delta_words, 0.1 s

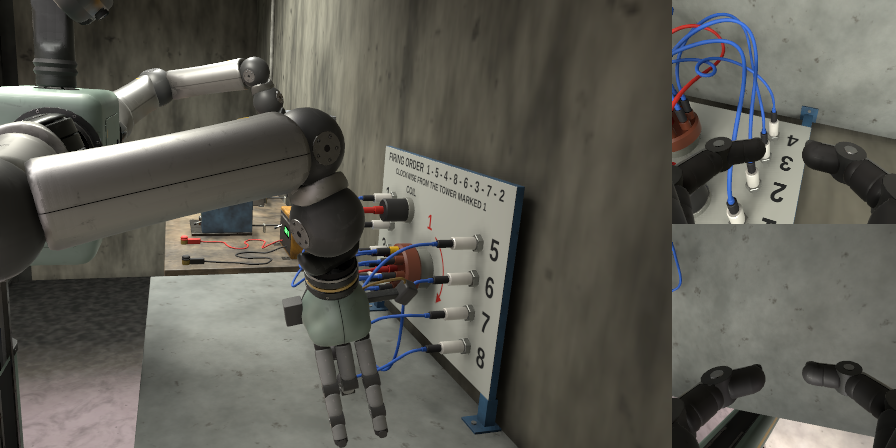R 25 344 654, 11 92 39, 26 35 -90, 25, tips 0 -22 128, 23 103 129, 0 20 131, -23 101 130. L -93 260 1442, 33 93 -14, -24 23 94, 24, tips 0 22 129, 23 -101 131, 0 -20 130, -23 -99 132. Base. Camera 602, 1 23 97, 100 -6 0

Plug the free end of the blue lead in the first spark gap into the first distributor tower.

R right 0 open 1t500500500i500501500m500501500r500501499 L left 23 away 53 tipnear 3 tipleft 1 open 1t500500500i500498498m500500500r500496497 B500500500
